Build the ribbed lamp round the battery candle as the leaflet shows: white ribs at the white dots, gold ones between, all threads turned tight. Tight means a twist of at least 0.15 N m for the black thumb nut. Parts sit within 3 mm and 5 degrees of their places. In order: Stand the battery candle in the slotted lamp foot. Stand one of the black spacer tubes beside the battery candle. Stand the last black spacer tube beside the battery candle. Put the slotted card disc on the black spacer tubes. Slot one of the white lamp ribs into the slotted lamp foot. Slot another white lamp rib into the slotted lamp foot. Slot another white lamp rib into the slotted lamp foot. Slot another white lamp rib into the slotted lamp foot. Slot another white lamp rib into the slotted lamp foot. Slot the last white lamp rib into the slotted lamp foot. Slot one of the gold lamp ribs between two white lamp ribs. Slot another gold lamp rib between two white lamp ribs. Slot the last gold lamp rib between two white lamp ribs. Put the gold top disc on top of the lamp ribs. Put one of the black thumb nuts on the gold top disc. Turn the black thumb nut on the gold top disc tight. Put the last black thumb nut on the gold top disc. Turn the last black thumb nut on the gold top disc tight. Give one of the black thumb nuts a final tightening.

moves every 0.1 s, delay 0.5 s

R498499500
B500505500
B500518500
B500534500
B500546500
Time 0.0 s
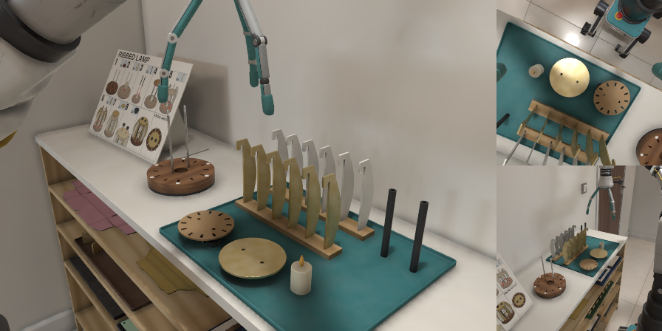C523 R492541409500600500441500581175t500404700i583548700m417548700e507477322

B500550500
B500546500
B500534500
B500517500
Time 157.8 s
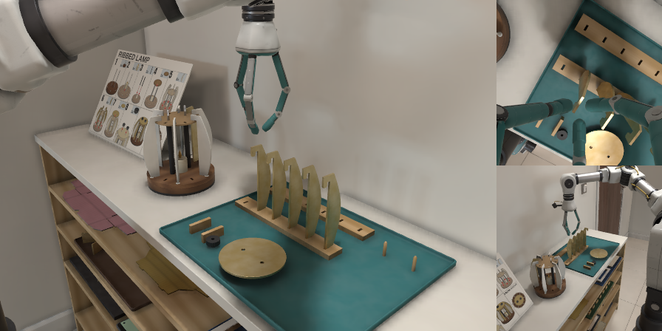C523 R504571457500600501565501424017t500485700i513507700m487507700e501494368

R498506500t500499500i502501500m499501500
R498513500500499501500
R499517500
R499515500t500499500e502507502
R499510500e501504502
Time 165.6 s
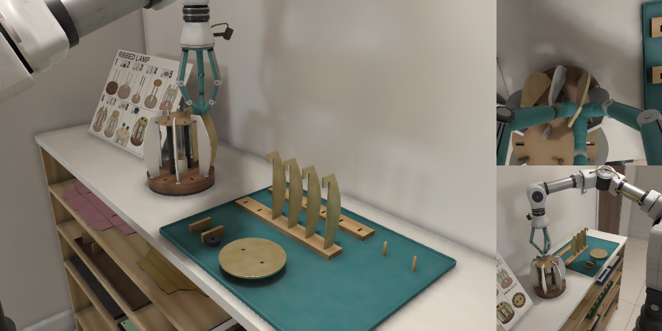C523 R471574504500600501505501400000t500492699i504504699m496504699e482492415

R498503500
hold
hold
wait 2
R498500500
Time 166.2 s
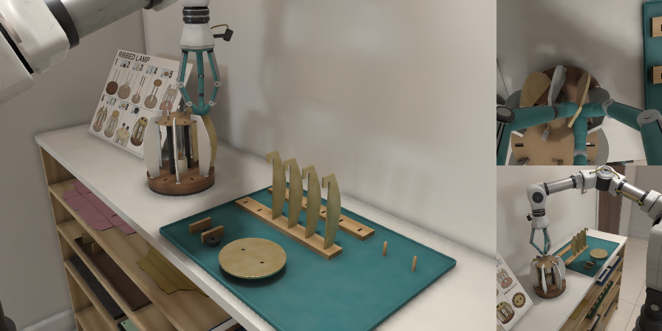C523 R470575504500600501505501400000t500492699i504504699m496504699e482492415

R498501501
Ri486489493m514488493
hold
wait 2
Rt500508498i491493496m510492496
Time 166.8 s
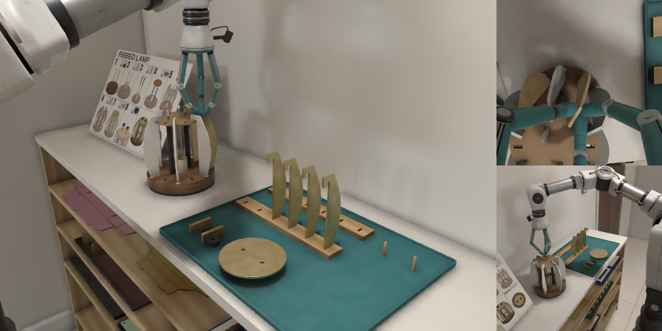C523 R470575504500600501505501400000t500492699i504504699m496504699e482492415

Rt500502499i498498499m502498499
Rt500499500i501500500m499500500
Ri501501500m499501500
Rt500499500i502501500m498501500
Rt500498500i502501500m498501500
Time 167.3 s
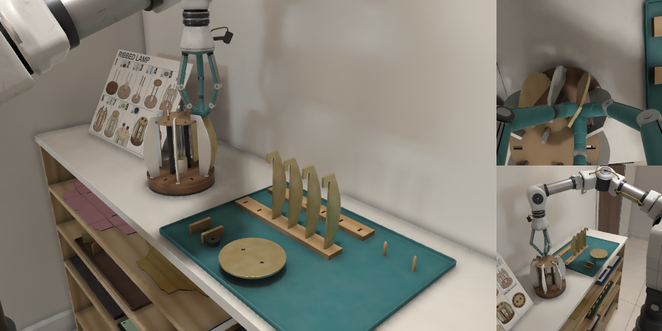C523 R470576504500600501505501400001t500492699i504504699m495504699e482493415

Rt500494500i506503500m493503500
hold
Rt500498500
Ri502500500m499500500
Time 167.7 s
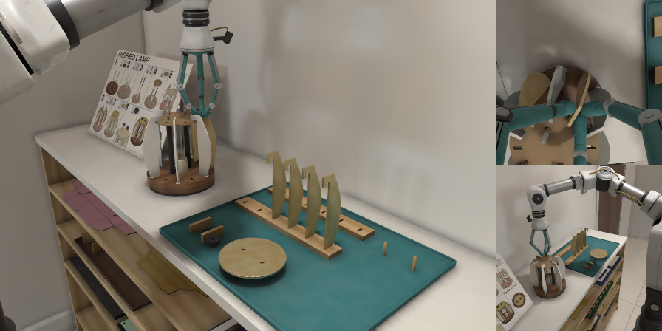C523 R470576504500600501505501400005t500489700i506505699m494505700e482493415

R498497500
R498488500
R500481498
R503480493500498500500
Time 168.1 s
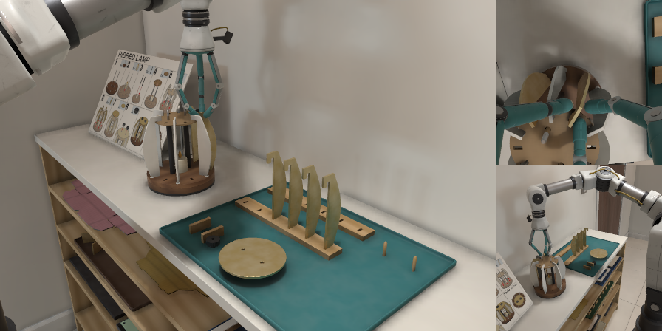C523 R470576504500600501505501400017t500484700i512508700m487508700e482493415

R510483485500496500500
R519487473500493500500
R528490460500489500500e521494461
R536492449499485500500e525496451
R540493443499481500500e526499444
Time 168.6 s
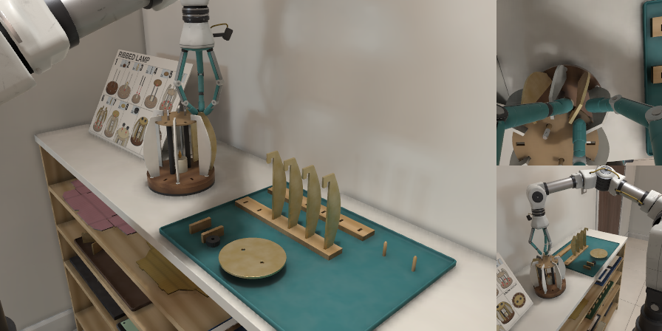C523 R470572504500600501505501400017t500485700i513507700m487508700e482491414

R542493440499479500500e524501442
R543494440499479500500
R543494440499479500500
R543495440499479499500
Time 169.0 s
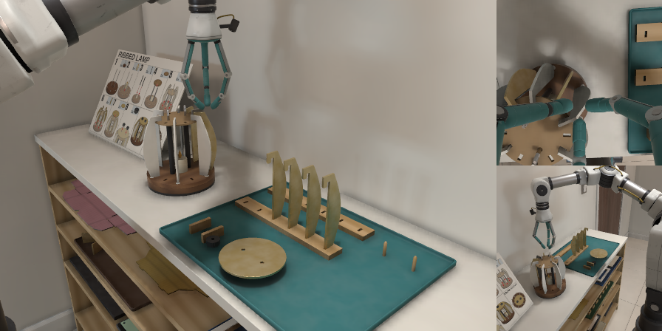C523 R478568494500600501515501401017t500485700i513507699m487507700e489488402

R541497442499480499500
R537502446499482500500e509510450
R529510457499486500500
R521516469499490500500
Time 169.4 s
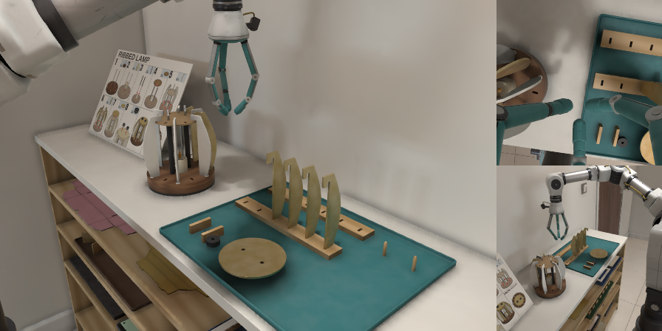C523 R493566474500600501538501407017t500485700i513507700m487507700e497489381

R511521483499494500500
R505520493
R501513498499498499500
hold
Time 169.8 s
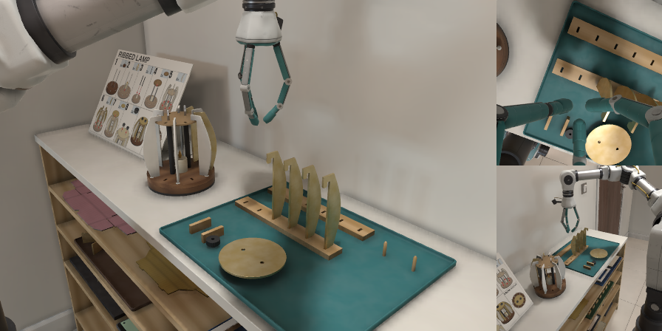C523 R507566454500600501558501418017t500485700i513507700m487508700e500492363

hold
R498499500500500500500
R498499501
Rt500499500i501500500m499500500
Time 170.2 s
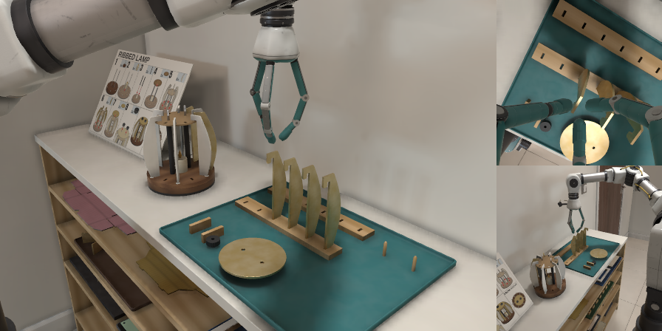C523 R512573448499600500564500423017t500485700i513507700m487507700e501496360

R498504501i502501500m498501500
R498511500
R498516500
R499516500
R499511500
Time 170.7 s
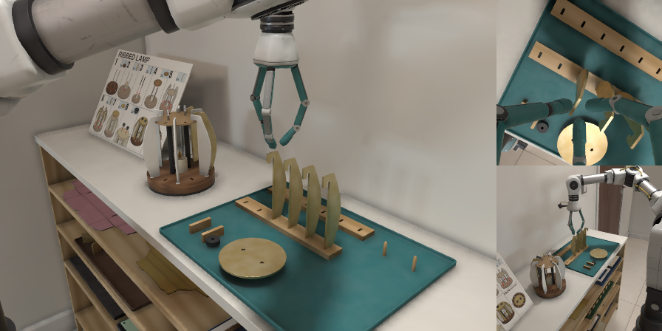C523 R512574448500600500564500423017t500485700i513507700m487507700e502496360

R498506500
hold
hold
hold
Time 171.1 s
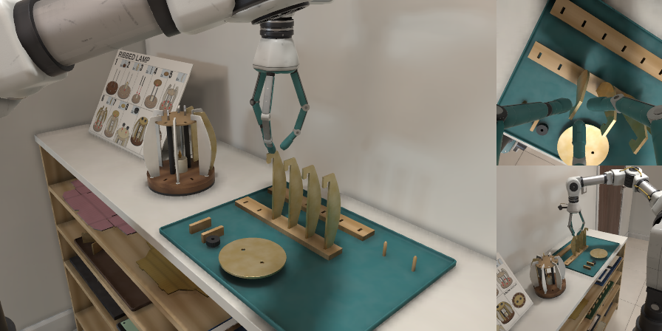C523 R512578448500600500564500423020t500484700i515508700m485508700e502498360

Rt500502500i499499500m501499500
Rt500505500i496498500m505497500
Rt500505500
Rt500505500i495498500m505497500
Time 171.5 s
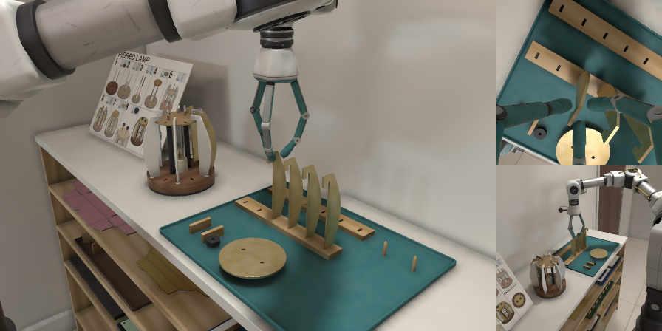C523 R512580448500600500564500423020t500484700i515508700m485508700e502499360

Rt500505500i496497500m505497500
Rt500505500i496497500m505497500
Rt500500499i495497500m501500500
Rt500500499i495497499
Ri494496499
